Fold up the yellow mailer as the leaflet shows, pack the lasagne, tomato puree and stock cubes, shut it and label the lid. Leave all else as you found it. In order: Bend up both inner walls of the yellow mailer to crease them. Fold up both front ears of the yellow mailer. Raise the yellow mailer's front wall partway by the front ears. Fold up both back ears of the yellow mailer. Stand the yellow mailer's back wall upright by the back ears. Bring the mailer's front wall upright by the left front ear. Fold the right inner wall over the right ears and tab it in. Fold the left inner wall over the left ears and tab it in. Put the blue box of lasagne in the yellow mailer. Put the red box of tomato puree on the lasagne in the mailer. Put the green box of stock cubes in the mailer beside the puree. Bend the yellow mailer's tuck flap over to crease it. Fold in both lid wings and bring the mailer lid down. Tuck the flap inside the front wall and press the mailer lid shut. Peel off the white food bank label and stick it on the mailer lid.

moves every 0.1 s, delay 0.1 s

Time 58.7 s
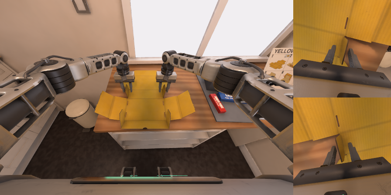C552 R527621356497598482400497500036e564549305 L469621356504598483400504500038e434548304 E500552

hold
hold
L500500500500500500488
hold
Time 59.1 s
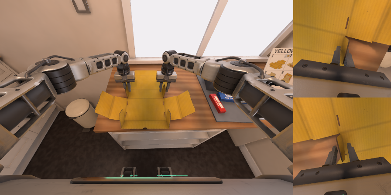C552 R527621356497598482400497499030e564549305 L469621356504598483400504500012e434548304 E500552

L500500500501500500500
R500499496498500500500 L499498499507500501500
R500497493495500499500 L499496497514500501500
R499496491494500499500 L499495495517500501500
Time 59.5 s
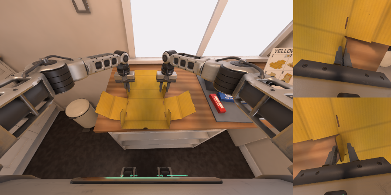C552 R527621355497598481400497499030e564549305 L469621356503599487400503500002e431547304 E500552

R499495491495500499500 L500495495517500500500e469489493
R500495492495500499500 L501496495517500500500
R500495492494500499497 L501496494518500500500
R499496491494500500500 L500497494518500501500
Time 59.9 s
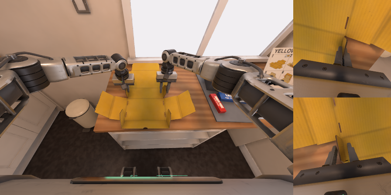C552 R527619352499596473400499500030e562548305 L469618354502599512400502500002e417543301 E500552

R499496491495500500500 L500498494518500501500
R500496491495500499500 L500498494517500501500
R500496492495500499500 L500499494517500501500
R500496492494500499500 L500499494518500501500e491504494
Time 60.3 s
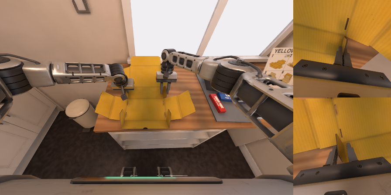C552 R527617348500594466400499500027e561548305 L469616351501593538400501500002e409542297 E500552

R500496492495500499500 L500500494517500500500e494506495
R500498495497500500500 L500501496510500500500
R500499498
hold
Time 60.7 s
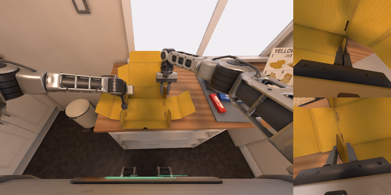C552 R527615345500591459400500500027e561548305 L470616348501582557400501500002e406543295 E500552

hold
hold
R500500501500500500473
hold
R500500500
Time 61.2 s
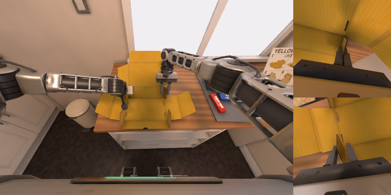C552 R527615344500591459400500500027e560548305 L470616348501582557400501500002e406543295 E500552

hold
hold
hold
L500502500500500500520
hold
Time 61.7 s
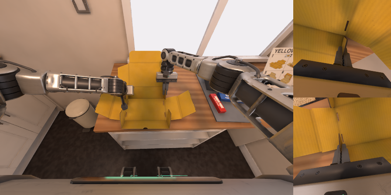C552 R527615345500591459400500500002e560548305 L470616348501582557400501500002e406543295 E500552

hold
hold
L500488499
L500466495
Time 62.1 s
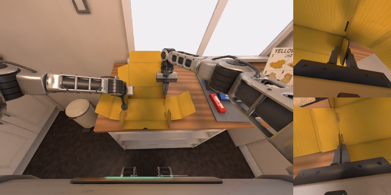C552 R527615344500591458400500500002e560548305 L470616348501582557400501500022e406544295 E500552

R500501499505500499500e513495501 L500453491500501501509
R500502497511500499500 L500454488499504502500
R501502495516500500500 L500463486499507504509e493476497
R501503493518500500500 L501477484498512506500
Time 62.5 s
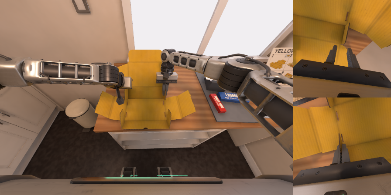C552 R527615343501595468400501500002e566547305 L470597344501582557400499504040e402536294 E500552

R501503493518500500500 L501489484497515507504
R500504493518499500500 L500496484496516507500
R500504493518499500500 L500498485496516508503
R500505493518500500500 L501499485497517508500
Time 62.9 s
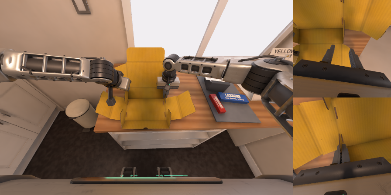C552 R527617340500600495400500500002e582545302 L470593337505585552404489527047e399530292 E500552

R500505494517500499500 L501499485497517507503
R500506494517499499500 L500500484496516507500
R500506494518499500500 L500500484496516508500
R500507494518500500500 L501500484497516508500e499491499
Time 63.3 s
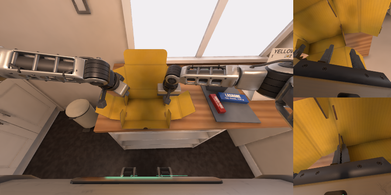C552 R527619338500598522400500500002e590545298 L470592330507588546416481550050e397527290 E500552

R500506496514500500500e505505496 L500500485497516508505e500490499
R500504498507500500500 L500500485496516507500e500491499
R500503500 L500499485496516507503
L500501484497517508500
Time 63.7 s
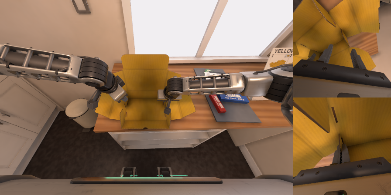C552 R527620336500593538400500500002e593546296 L470592323508591540433475570058e397523290 E500552

L500501484497517508503
L500502484496516507500
L499503485497516507500
L499505485497516508500
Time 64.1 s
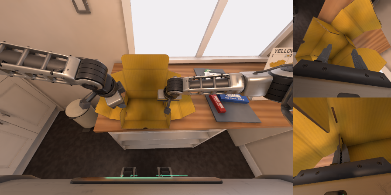C552 R527620336500593538400500500002e593546296 L470592316507594533456473586061e398520290 E500552

L499507484497516508503
L499508484496516508500
L499510484496516507500
L499511484497517507500e508497505
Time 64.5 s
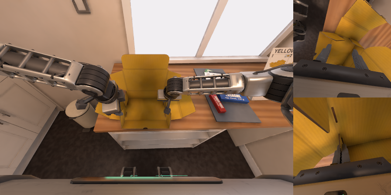C552 R527620336500593538400500500002e593546296 L470595309503596527482473595064e399520291 E500552

L499510486497514506500e508498505
L499505493498507504500
hold
L500500500500500500500
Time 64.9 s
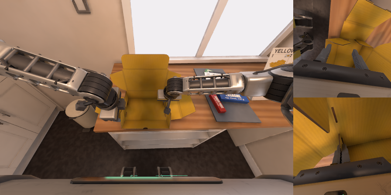C552 R527620336500593538400500500002e593546296 L469598304500597524500476597064e402519293 E500552

hold
L500506501
L500521502499500500500
L499527507497500500500
L499514518496500500500
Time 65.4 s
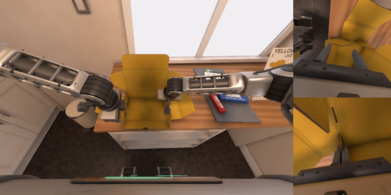C552 R527620336500593538400500500002e593546296 L469602304500597523500477597064e403522294 E500552

L500500525495500500500
L501497525495500500500
L500500521495500499500
L500502519495500499500
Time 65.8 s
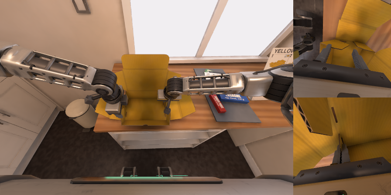C552 R527620336500593538400500500002e593546296 L469605313500599516500484599064e404523295 E500552

L500504519495500500500
L500506518495500500500
L500508518495500500500e510503506
L500510517495500500500
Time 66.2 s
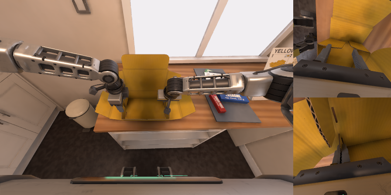C552 R527620336500593538400500500002e593546296 L469606320500600509500491600064e405524296 E500552

L500510515496500500500
L500510513497500500500
L500509510
L500506505500500500500
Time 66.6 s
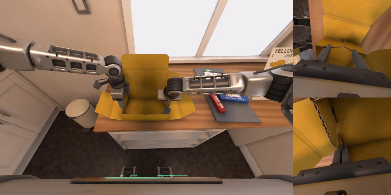C552 R527620336500593538400500500002e593546296 L469609327500600500500500600064e409526298 E500552

L499506503
hold
R499502500500499500500
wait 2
R499502500500500500516
hold
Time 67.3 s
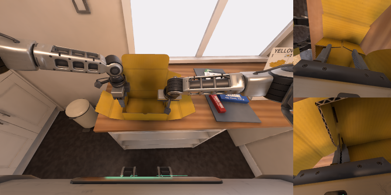C552 R527620336500592538400500500002e593546296 L469609328500600500500500600063e409526299 E500552

hold
hold
R500493498
R500474490
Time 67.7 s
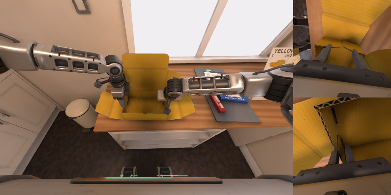C552 R527620336500592538400500500018e593547296 L469609328500600500500500600064e409526299 E500552

R505459485499500500500
R517460485497500501500e525475488
R530469487494500503500e532477479
R542482492491500504500e539482469
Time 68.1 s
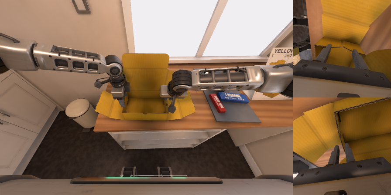C552 R530606330499593537400499500018e599539294 L469609328501600501500499600064e410526299 E500552

R549491495490500505500
R551494497490500506500
R551497497490500505497
R549503497491500505500
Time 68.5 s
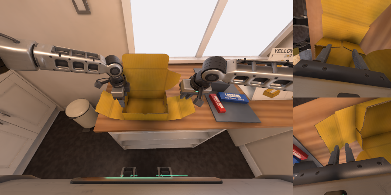C552 R550600327492597524400491500018e616534278 L469609328501600501500499600064e409526299 E500552

R541514498493500505500
R525532499496500505500
R510538500499500504500
R503524500500500502500
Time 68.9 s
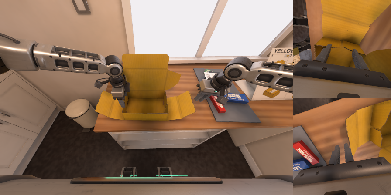C552 R567606326484598514401483502015e622535266 L469609328501600501500499600064e409526299 E500552

hold
hold
hold
hold
hold
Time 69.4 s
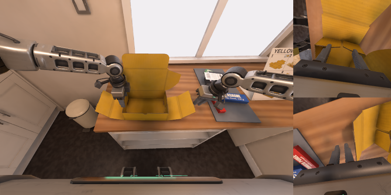C552 R568612326482597514402481502015e622537266 L469609328501600501500499600064e409526299 E500552

R499501502
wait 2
R500500501
hold
R494499502501500502500
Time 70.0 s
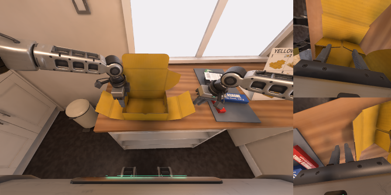C552 R568612326482597514402482502015e622537266 L469609328501600501500499600064e409526299 E500552

R480496504501499507500
R468494505502499511505e496499508
R464497504502500512500
R464499502502501513511
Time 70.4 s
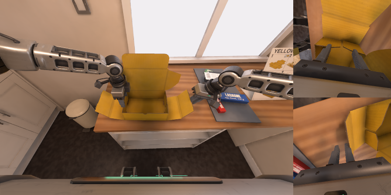C552 R558610327471594516404470500020e621537268 L469609328501600501500499600064e409526299 E500552

R466498501502501515500
R467495500502501516514
R467490500502501515500
R464489500502501512513
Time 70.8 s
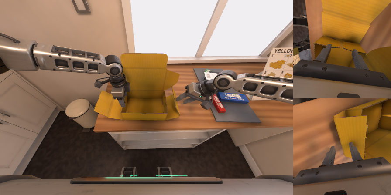C552 R546609328454586519412453501042e620539269 L469609329500600501500499600064e409526299 E500552

R460491501503502507500
R460496501504502502505
R465500501504502500500
R475505501503502497500e485504519
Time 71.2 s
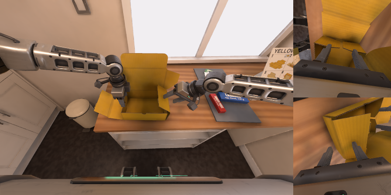C552 R527605328445579525418443500059e617542275 L469609329501600501500499600064e410526299 E500552

R488509501502502490500
R497513502502501484492
R501515502502501481500 L499506499
R503516503502501481496
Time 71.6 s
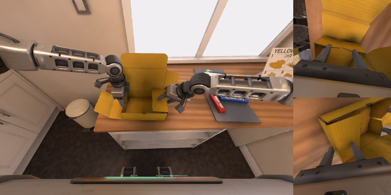C552 R522609328459586529410457500052e610544283 L469609329501600501500499600064e410526299 E500552

R502516503502501481500
R502517503502501481496
R502520504504501482500
R505524505506501484495e476507515
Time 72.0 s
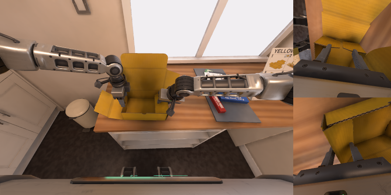C552 R523614329481593533402480500044e600545292 L469609329501600501500499600064e410526299 E500552

R506521505507500487500
R506514505506500491491
R508509502
R510506501500501498486
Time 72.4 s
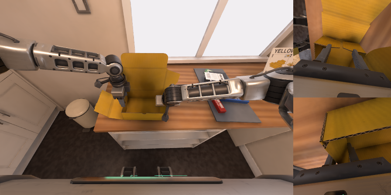C552 R525622331499590543400499500031e592548296 L470609329501600501500499600064e410526299 E500552

R509505501
R507504501499500499491
hold
R503502500499500500497
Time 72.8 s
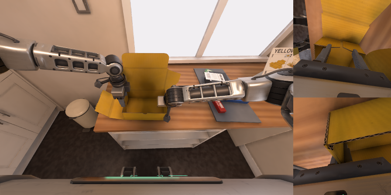C552 R527623331500591542400500500010e593548295 L469609329501600501500499600064e410526299 E500552

hold
R502504500
R502509500
R502514500
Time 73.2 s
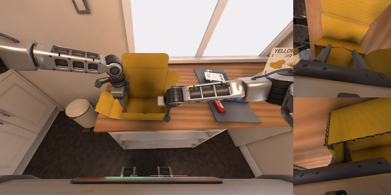C552 R527623331500591542400500501008e593548295 L469609329501600501500499600064e410526299 E500552

R502519500
R502522500
hold
hold
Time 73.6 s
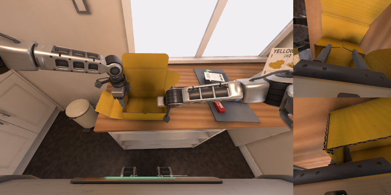C552 R527624331501590543400500501009e593550296 L469609329501600501500499600064e410526299 E500552

R502516499498499499500
R504514500498499495511
R508515500498500488500
R510516500499500485515
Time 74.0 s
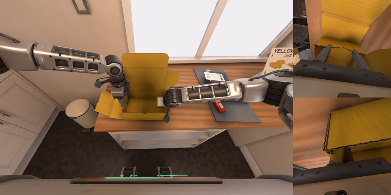C552 R527624331504591542400504500020e592549296 L469609329501600501500499600064e409526299 E500552

R508517500500501490500e486504506
R505517500
hold
R504512501501501498500
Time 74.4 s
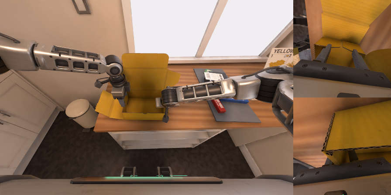C552 R529625331511590541401513499030e588549298 L469609329501600501500499600064e410526299 E500552

R502502501501501501500
R500494501502501504504
R500494501 L499506499499500501500
hold
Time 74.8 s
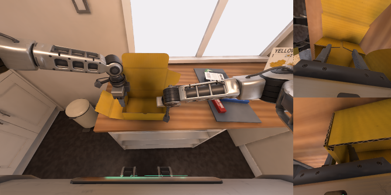C552 R528623330508591541400509500034e590548297 L469609329501600501500499600064e409526299 E500552

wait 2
R500501501
hold
L499506499
hold
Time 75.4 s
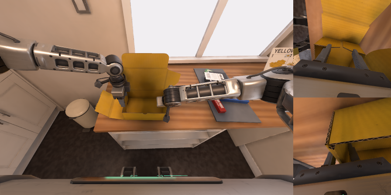C552 R528623331508590542400509500034e591548297 L469609329500600501500499600064e410526299 E500552

hold
hold
hold
R501502500
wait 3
R497499501500500505500
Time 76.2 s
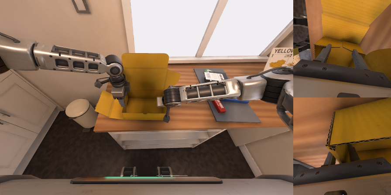C552 R529623330508590542400509500034e591548297 L469609329500600501500499600064e410526299 E500552

R495498502500500509496
R496500502
R499503501500500502500
hold
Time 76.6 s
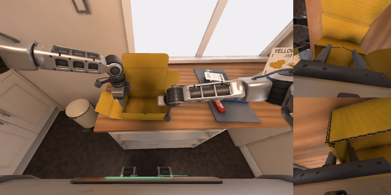C552 R527622331501591542400501500030e593548295 L469609329500600501500499600064e410526299 E500552

hold
hold
R500501500499500500487
R500502500
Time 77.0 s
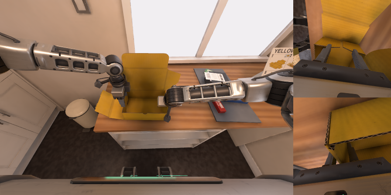C552 R527623331500591542400500500030e594549295 L469609329500600501500499600064e410526299 E500552

hold
R500501501
R500501501500500500491
hold
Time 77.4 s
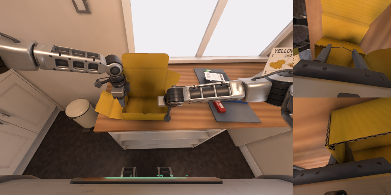C552 R527623331500591542400500500009e594549295 L469609329500600501500499600064e410526299 E500552

R501501501
R501506501
R501511501
R501516501
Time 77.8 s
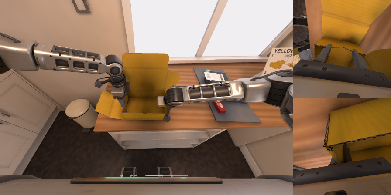C552 R527624331500591542400500500009e593549295 L469609329500600501500499600064e410526299 E500552

R501520500
R501520500
R501517500e495505501
R501514501500500499500
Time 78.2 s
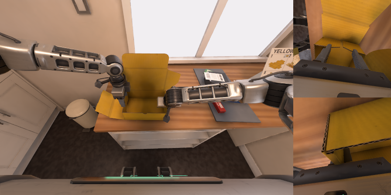C552 R527625331500591542400500501009e593550295 L469609329500600501500499600064e410526299 E500552

R501511501501500497510
R505512501501499491500
R509514501501500485518
R507515501501500488500
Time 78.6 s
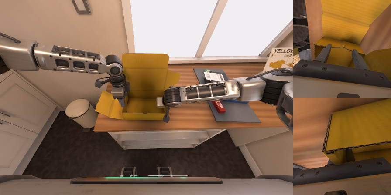C552 R528625331507591541400508500029e591549297 L469609329500600501500499600064e410526299 E500552

R503516501
hold
R501514502
R500504502502501502500
